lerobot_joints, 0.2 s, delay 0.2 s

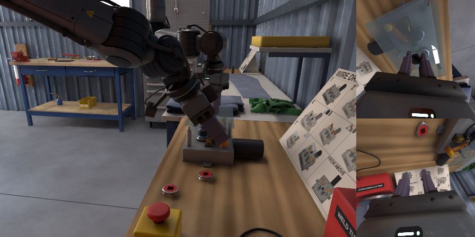R joints -39 39 -9 117 -17 -28 41, 298 -251 157, 54 29 -79, -29 95 16, 34. L joints -3 6 -57 97 43 -91 73, 274 2 133, 1 0 -100, -86 52 0, 23. Torso joints 715. Base. Camera 291 -775 359, -15 94 -31, 99 16 0
{"right_j1.pos": -38.8, "right_j2.pos": 39.5, "right_j3.pos": -9.4, "right_j4.pos": 117.3, "right_j5.pos": -16.6, "right_j6.pos": -28.0, "right_j7.pos": 41.4, "right_grip.pos": 36, "left_j1.pos": -2.7, "left_j2.pos": 6.2, "left_j3.pos": -56.5, "left_j4.pos": 97.5, "left_j5.pos": 42.7, "left_j6.pos": -91.1, "left_j7.pos": 72.8, "left_grip.pos": 25, "t1.pos": 714.6, "forward.pos": 0.0, "left.pos": 0.0, "turn_left.pos": 0.0}

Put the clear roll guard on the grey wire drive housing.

{"right_j1.pos": -38.8, "right_j2.pos": 39.5, "right_j3.pos": -9.4, "right_j4.pos": 117.3, "right_j5.pos": -16.6, "right_j6.pos": -28.0, "right_j7.pos": 41.5, "right_grip.pos": 36, "left_j1.pos": -2.8, "left_j2.pos": 5.9, "left_j3.pos": -56.8, "left_j4.pos": 97.0, "left_j5.pos": 43.2, "left_j6.pos": -90.7, "left_j7.pos": 73.5, "left_grip.pos": 1, "t1.pos": 714.6, "forward.pos": 0.1, "left.pos": 0.0, "turn_left.pos": 0.0}
